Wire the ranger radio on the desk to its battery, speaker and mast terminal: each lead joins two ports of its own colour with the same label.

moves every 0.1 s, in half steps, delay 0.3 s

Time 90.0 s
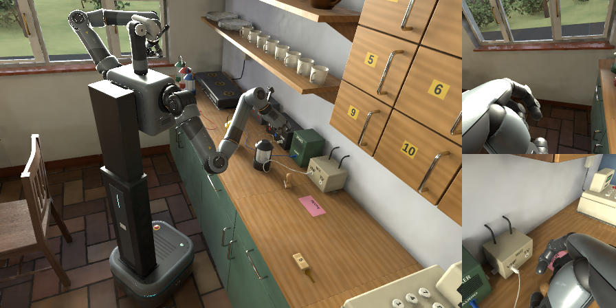C534 R570672568530586542569511429013t517526608i526567609m506544575r487540567e493688511 L397632683527591531584493447013t517474607i526433609m506456575r487460567e322583635

B497500572
B497500575
B497500578
R500500500 B497500581
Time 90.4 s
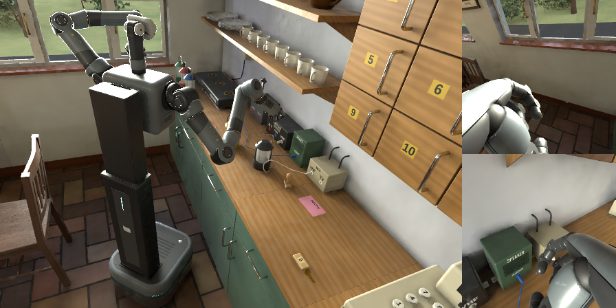C534 R563672605520586547584511446013t517526608i526567609m506544575r487540567e502688534 L369633678520591536594492467013t517474607i526433609m506456575r487460567e305583613

B497500582
B497500583
B497500584
B496500584
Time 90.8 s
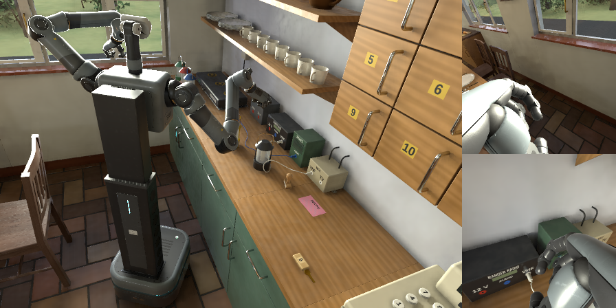C534 R547672642508586551594511468013t517526608i526567609m506544575r487540567e505688559 L341633666511591540599492491013t517474607i526433609m506456575r487460567e294583587

R499500498 B496500583
B497500582
B497500579
B497500576
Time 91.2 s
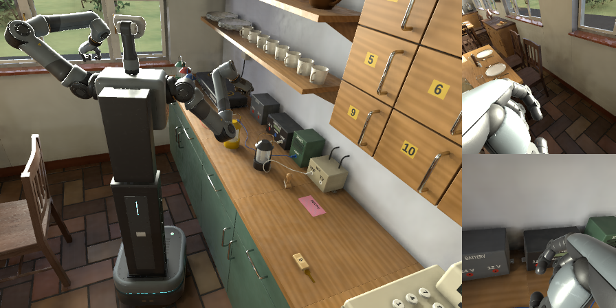C534 R520672675495586551599511493013t517526608i526567609m506544575r487540567e501688584 L315633646500591541598492516013t517474607i526433609m506456575r487460567e290583558

B497500573
B497500569
B497500566
R502498499 B498500560
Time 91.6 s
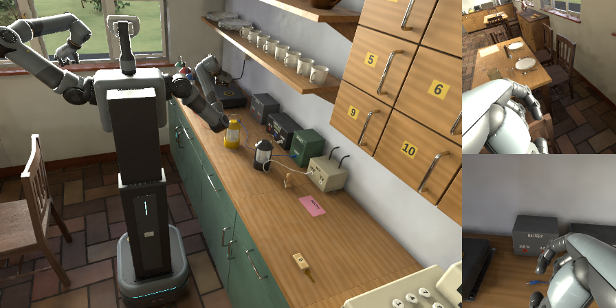C534 R493672697484586549599511513013t517526608i526567609m506544575r487540567e494688601 L298633626492591540593492536013t517474607i526433609m506456575r487460567e292583538

B498500554
B498500548
B498500543
R503500500 L501498502 B498500537
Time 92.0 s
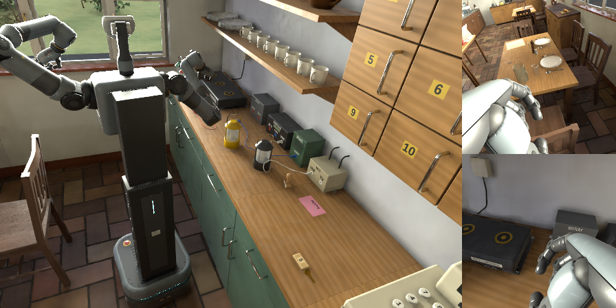C534 R461672712474586544593511534013t517526608i526567609m506544575r487540567e481688622 L286633601483591538583492555013t517474607i526433609m506456575r487460567e299583511

B499500529
R502500499 B499500523
B499500516
R503502500 L503500503 B500500509
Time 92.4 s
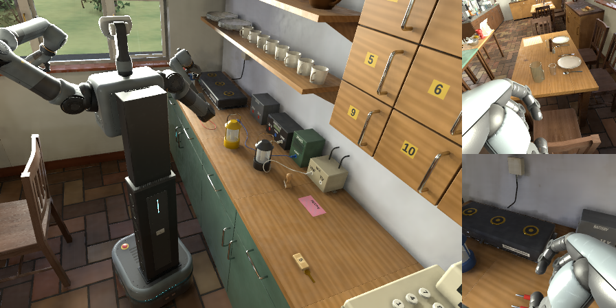C534 R444672718470586541589511544013t517526608i526567609m506544575r487540567e474688629 L282632589479591536577492564013t517474607i526433609m506456575r487460567e304583502

B502500501
B508500491
L498500501 B518500479
R498502504 L495502507 B529499467
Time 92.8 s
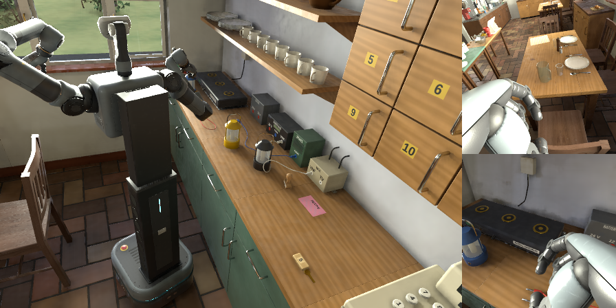C534 R438672719468586540587511548013t517526608i526567609m506544575r487540567e471688632 L281632584478591535574492567013t517474607i526433609m506456575r487460567e308583497

R496504508 B539498457
B549497448
B556497443
R501502504 L501500507 B560496438
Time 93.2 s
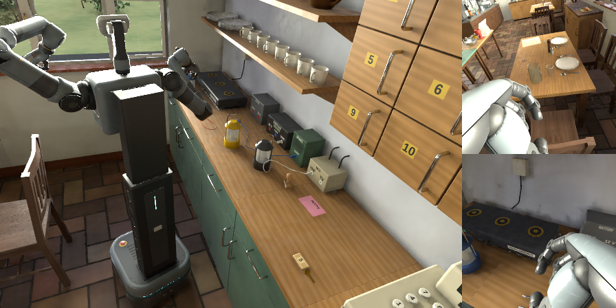C534 R446671724471586543591510540013t517526608i526567609m506544575r487540567e470688635 L277632603481591537580492560013t517474607i526433609m506456575r487460567e296582515

B563496435
R504500499 B566496433
B565496435
B562496436
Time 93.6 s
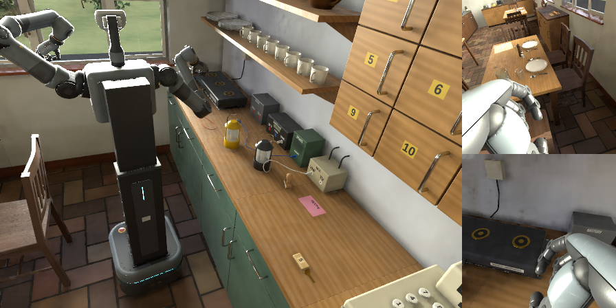C534 R462671734480586548597510521013t517526608i526567609m506544575r487540567e469688641 L273632648489591539590492544013t517474607i526433609m506456575r487460567e275582557

B557496441
B552497448
B544498457
R501498494 B535498466
